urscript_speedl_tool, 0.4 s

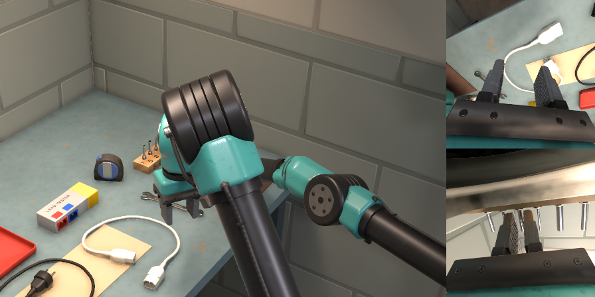R -111 994 1562, -65 38 65, -71 0 -71, 12. L -52 895 1124, 0 100 0, -90 0 -44, 45. Camera 1047, 2 55 84, 100 -4 0

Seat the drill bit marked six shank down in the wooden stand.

speedl(in_tool([-0.005, 0.001, -0.070, 0.14, 0.08, -0.01]), a=5) # right
rq_move(221) # right
speedl(in_tool([0.000, 0.000, 0.000, 0.00, 0.00, 0.00]), a=5) # left
rq_move(132) # left
